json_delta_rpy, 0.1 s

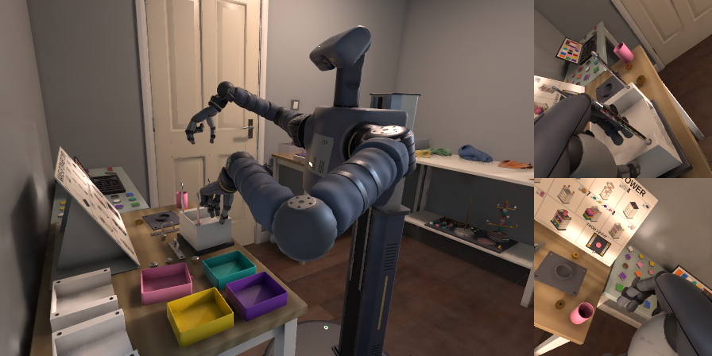R 420 -430 268, 0 0 -100, 99 17 0, 59, tips 15 10 124, 24 84 125, 6 84 125, -10 40 66, -21 39 60. L 410 -40 102, 7 -14 -99, -37 92 -16, 27, tips 15 -26 125, 24 -68 126, 6 -67 126, -10 -40 64, -22 -38 58. Base. Camera 517 762 437, -29 -92 -26, -96 29 3

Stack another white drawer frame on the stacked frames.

{"left": {"position": {"x": -0.1, "y": 0.2, "z": 21.5}, "ring": {"ring_x": 0.0, "ring_y": -0.1, "ring_z": 1.3}, "little": {"little_x": 0.7, "little_y": 0.2, "little_z": 0.9}}}
